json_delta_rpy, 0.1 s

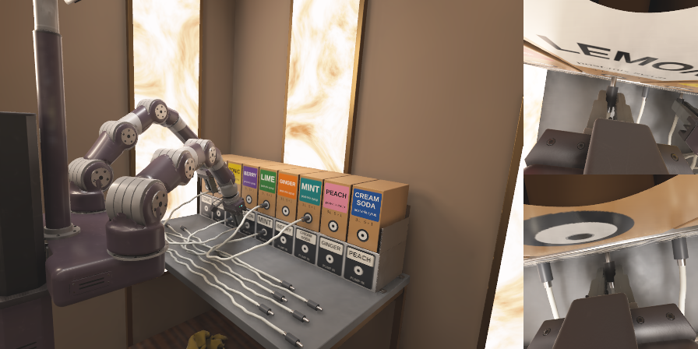R 610 115 59, 38 0 -93, 1 -100 1, 16. L 609 324 172, 41 0 -91, 1 -100 0, 16. Base. Camera -192 -848 488, 68 72 -16, 73 -68 5

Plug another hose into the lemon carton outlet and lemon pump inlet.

{"right": {"position": {"x": 4.9, "y": 0.0, "z": 0.2}, "grip": 0.00}, "left": {"position": {"x": 4.5, "y": 0.3, "z": 0.2}, "grip": 0.00}}
